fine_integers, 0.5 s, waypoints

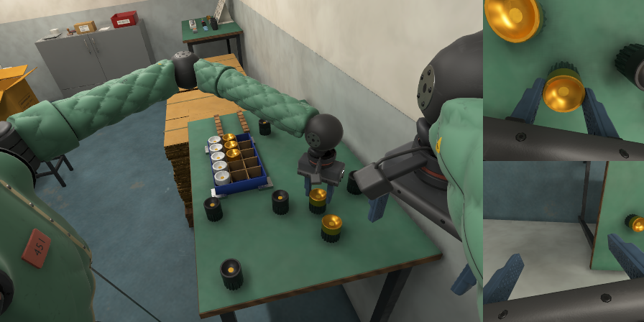R 654 -380 318, 0 0 -100, 0 100 0, 110. L 779 -54 63, 0 0 -100, -49 87 0, 49. Base. Camera 396 -490 638, 29 74 -61, 89 -44 -12
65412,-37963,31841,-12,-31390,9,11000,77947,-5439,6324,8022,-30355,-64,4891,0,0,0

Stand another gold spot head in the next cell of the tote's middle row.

65329,-37928,31909,-11,-31402,30,11000,74880,1046,13231,7883,-30444,66,3907,13,-66,-1
